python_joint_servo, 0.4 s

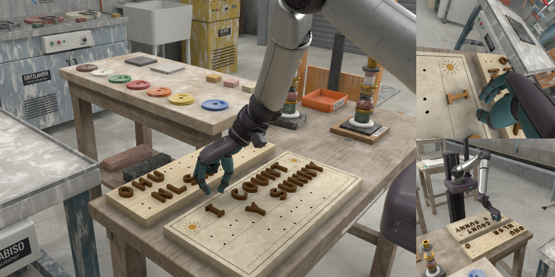R joints -29 59 -34 102 108 48 -128, 553 119 68, 0 0 -100, 66 75 0, 16, tips 15 31 124, 24 62 125, 6 63 125, -9 40 66, -21 39 60. Torso joints 765. Base. Camera -52 713 601, 66 -62 -43, -68 -73 1
arm.servo_j([-0.511, 1.037, -0.589, 1.781, 1.883, 0.844, -2.231])
arm.gripper.move(0.016)
arm.move_thumb(0.015, 0.031, 0.124)
arm.move_index(0.024, 0.062, 0.125)
arm.move_middle(0.006, 0.063, 0.125)
arm.move_ring(-0.009, 0.040, 0.066)
arm.move_little(-0.021, 0.039, 0.060)
torso.move(0.765)
base.move(0.000, 0.000, 0.000)

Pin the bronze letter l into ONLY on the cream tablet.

arm.servo_j([-0.442, 1.138, -0.588, 1.486, 1.604, 1.012, -2.181])
arm.move_index(0.023, 0.062, 0.126)
arm.move_little(-0.020, 0.039, 0.059)
